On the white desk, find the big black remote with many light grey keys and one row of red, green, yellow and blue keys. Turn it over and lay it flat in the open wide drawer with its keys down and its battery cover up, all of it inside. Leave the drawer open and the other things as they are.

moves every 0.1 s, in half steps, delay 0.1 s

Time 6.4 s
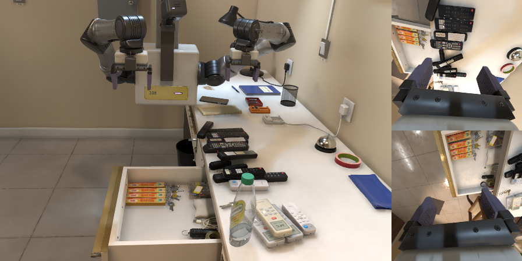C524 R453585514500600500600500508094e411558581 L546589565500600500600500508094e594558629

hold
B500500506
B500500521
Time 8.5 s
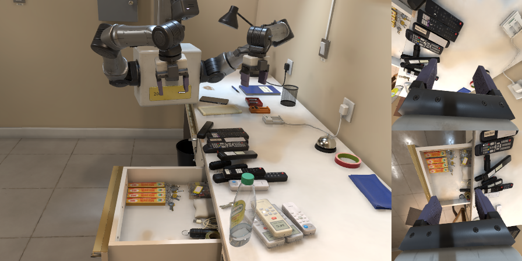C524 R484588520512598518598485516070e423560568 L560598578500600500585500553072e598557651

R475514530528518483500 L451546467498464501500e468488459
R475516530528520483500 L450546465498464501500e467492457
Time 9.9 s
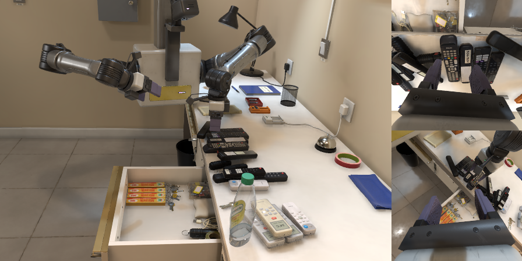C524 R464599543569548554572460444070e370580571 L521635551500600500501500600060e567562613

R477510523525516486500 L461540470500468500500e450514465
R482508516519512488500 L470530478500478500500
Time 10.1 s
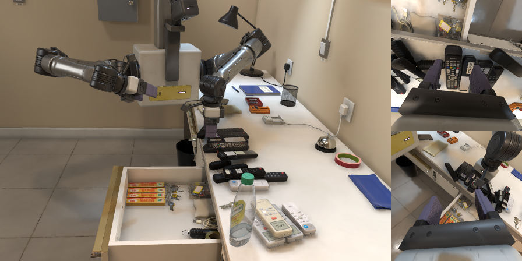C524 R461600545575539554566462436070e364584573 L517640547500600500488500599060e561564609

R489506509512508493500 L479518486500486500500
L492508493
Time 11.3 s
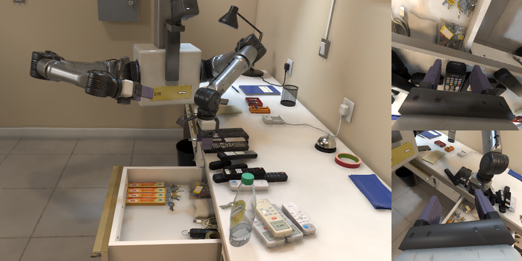C524 R460601546578534553563463431070e361586575 L515652546500600500482500598060e559570604

L500522500
L502508499
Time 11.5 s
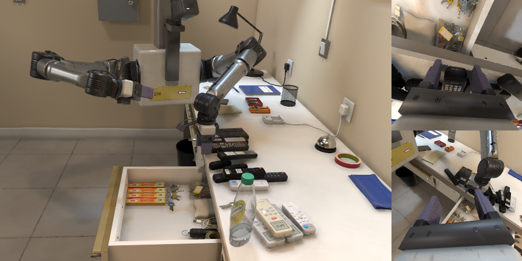C524 R460601546578534553563463431070e361586575 L515654546500600500482500598060e559571603

L502502499
L500500500500500500460
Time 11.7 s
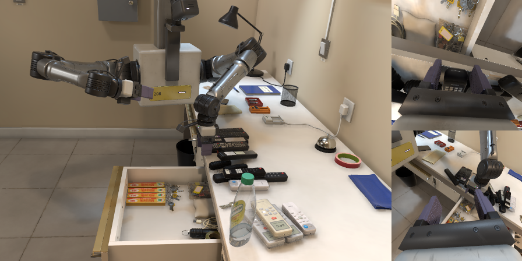C524 R460601546578534553563463431070e361586575 L515655546500600500482500598060e559571603

L500500500500500500460
L500500500500500500460
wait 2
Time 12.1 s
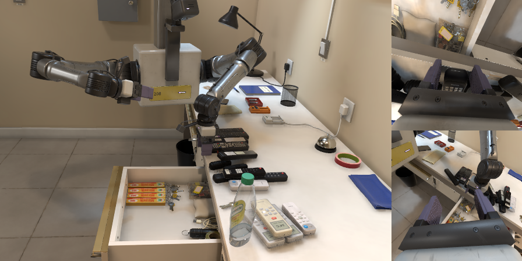C524 R460601546578534553563463431070e361586575 L515655546500600500482500598055e559571603

L500500500500500500460
L500500500500500500490
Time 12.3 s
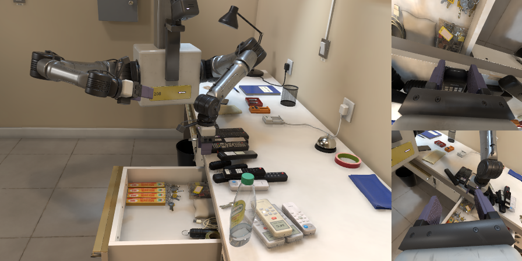C524 R460601546578534553563463431070e361586575 L515655546500600500482500598046e559571603

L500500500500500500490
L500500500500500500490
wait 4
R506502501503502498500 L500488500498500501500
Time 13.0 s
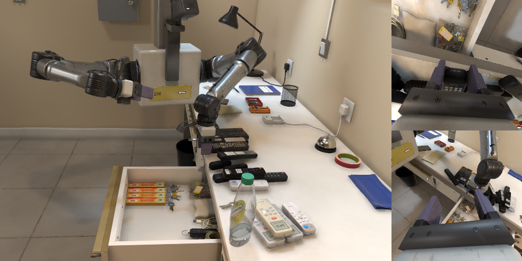C524 R460601546578534553563463431070e361586575 L515655545500600500482500598046e559571603

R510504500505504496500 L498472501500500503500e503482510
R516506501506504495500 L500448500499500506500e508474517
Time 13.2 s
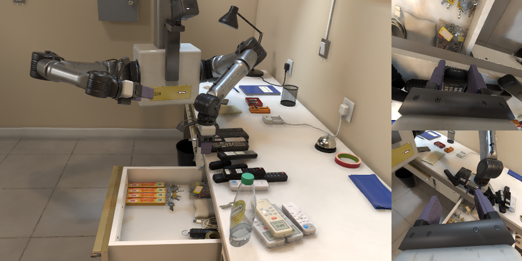C524 R461602546579531553561464430070e361587574 L515652546499600500482500598046e559570604

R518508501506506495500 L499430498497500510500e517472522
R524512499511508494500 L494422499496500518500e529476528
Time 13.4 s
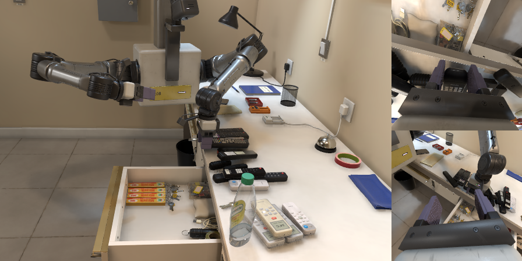C524 R463602547581529552559465428070e362588574 L515644545495600499482500598047e561566607

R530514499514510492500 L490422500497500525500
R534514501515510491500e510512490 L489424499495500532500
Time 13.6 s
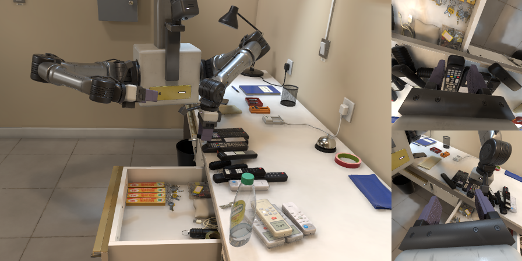C524 R466604546583524550556467424070e363590573 L513636545486599497482500598040e565565610

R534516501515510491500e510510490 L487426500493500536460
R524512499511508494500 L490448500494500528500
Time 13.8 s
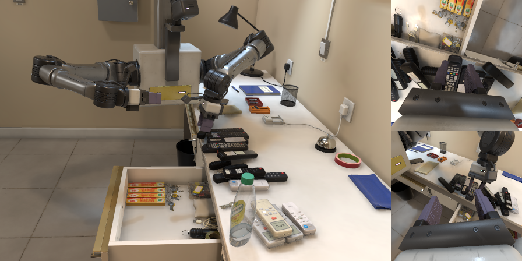C524 R470606547586518548551469420070e364591571 L512628545473596495482500598036e571565613

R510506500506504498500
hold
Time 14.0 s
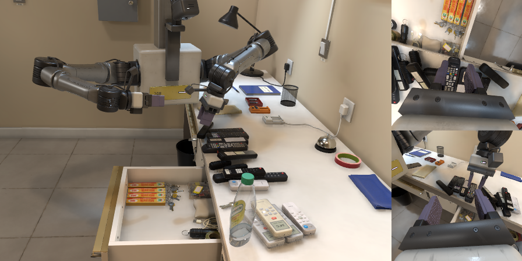C524 R471606547587516547550471418070e364591571 L512625545468595493482501598035e573565614

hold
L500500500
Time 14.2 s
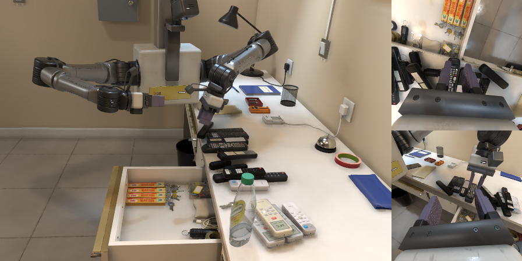C524 R471606547587516547550471418070e364591571 L511625545468594493482501598016e573565614

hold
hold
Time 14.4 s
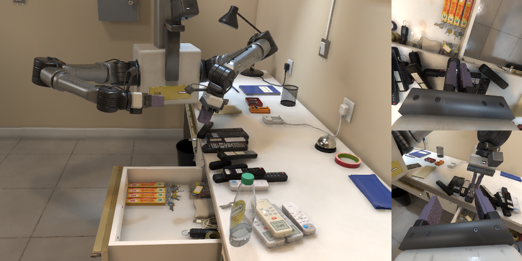C524 R471606547587516547550471418070e364591571 L511625545468595493482501598000e573565614

L500510500501500494540
L502520499501500489540
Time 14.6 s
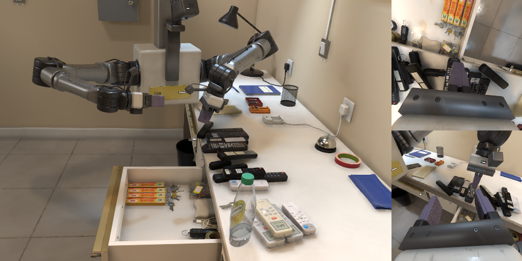C524 R471606547587516547550471418070e364591571 L512626545470595494482501598000e572565614

L502536499505502481540
L504550499506502472540
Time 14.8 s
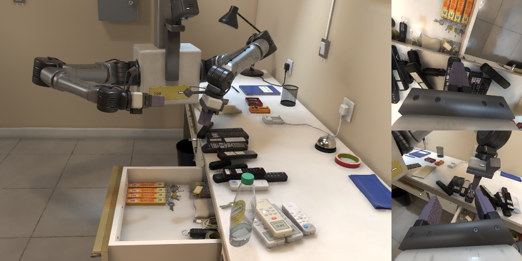C524 R471606547587516547550471418070e364591571 L512628545474596494482501598000e571565613

L504556499505502468540
L503552500505502471540
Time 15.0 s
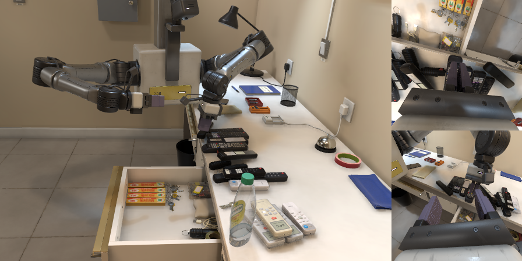C524 R471606546587516547550471418070e364591571 L512635545488599498483500599014e564565609

L503540500504502476540e458498482
L504524499503500485537e470496491
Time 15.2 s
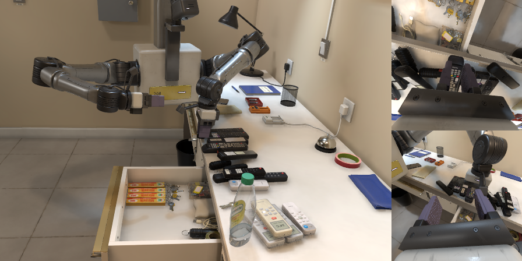C524 R471606547587516547550471418070e364591571 L513640545497600500484500599032e560565607

L502510499499500493500
L500504500
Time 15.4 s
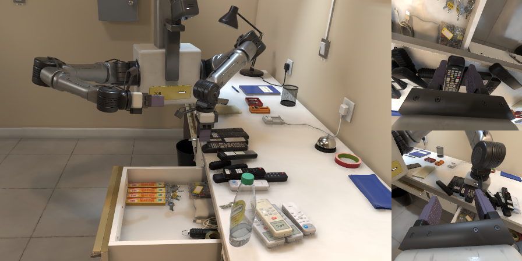C524 R471606547587516547550471418070e364591571 L513641545500600500484500599045e558565606

L500500500500500500500
hold
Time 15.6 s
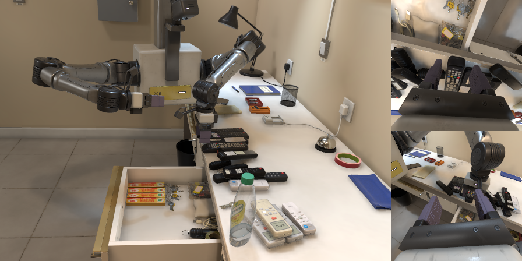C524 R471606547587516547550471418070e364591571 L513642545500600500484500599060e558565606

L500502500
L503518500
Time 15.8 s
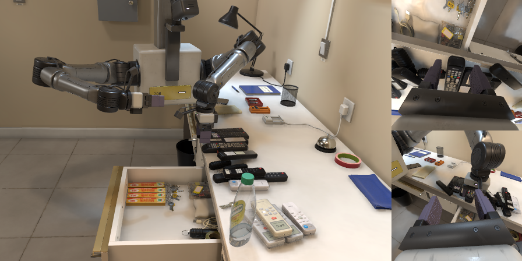C524 R471606546587516547550471418070e364591571 L513642545500600500484500599060e558565606

L507534502
L508548504500502500500
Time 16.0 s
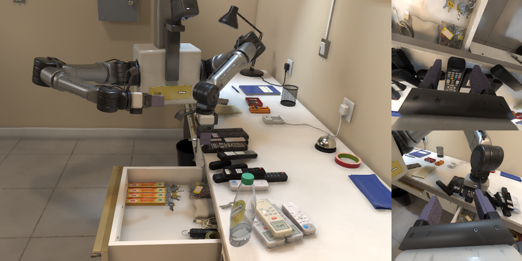C524 R471606546587516547550471418070e364591571 L514645545500600500484500599060e558567605

L505554503
L504542502
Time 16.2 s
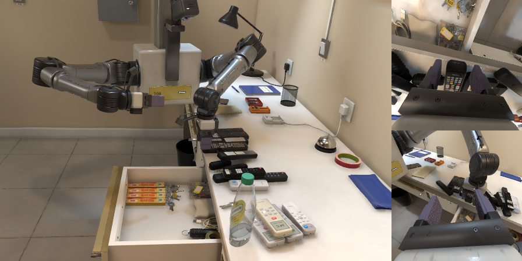C524 R471606547587516547550471418070e364591571 L514650546500600500485500599060e559568605

L500524500
hold
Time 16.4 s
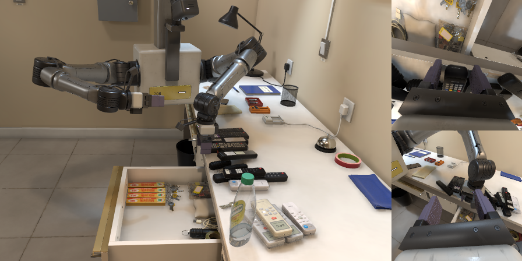C524 R471606547587516547550471418070e364591571 L514654546500600500485500599060e559571604

L500502500
L500500500500500500460
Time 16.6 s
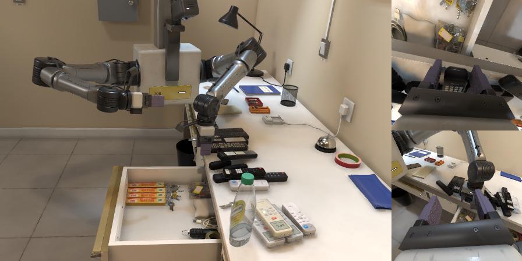C524 R471606547587516547550471418070e364591571 L514655546500600500485500599060e559571603

L500500500500500500460
L500500500500500500460
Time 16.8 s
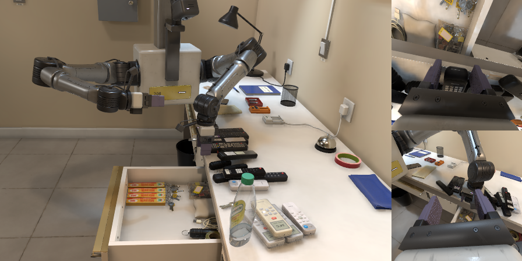C524 R471606547587516547550471418070e364591571 L514655546500600500485500599055e559571603

L500500500500500500460
L500500500500500500460
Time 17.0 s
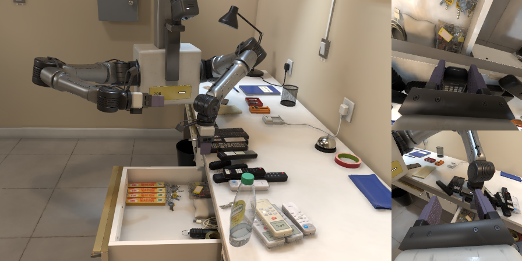C524 R471606547587516547550471418070e364591571 L514655546500600500485500599046e559571603

L500500500500500500490
L500500500500500500490
L500500500500500500490
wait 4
R504502499502502499500 L500488500
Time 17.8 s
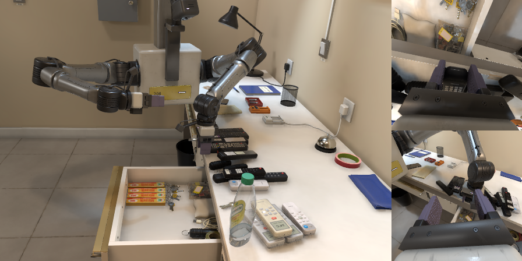C524 R471606547587516547550471418070e364591571 L514655546500600500485500599046e559571603

R507504499503502498500 L500472500500500503500
R508504501503502498500 L500448500499500506500e508474517
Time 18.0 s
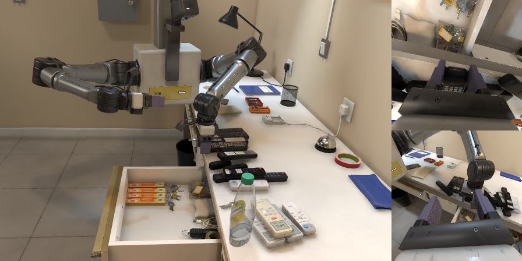C524 R471607546587515547549472418070e364592571 L514653546500600500485500599046e559571603

R510504500505504496500 L499430498497500510500e514470522
R514506499508506497500 L493420498496500518500e528476526
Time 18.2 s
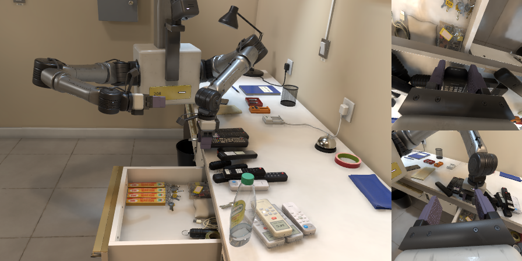C524 R473607547588513546547472416070e364593570 L514644546495600499485501599046e561567607

R520510500509506495500 L492422499497500525500e538486526
R523510500511506494500 L490424500496500531500e544494527
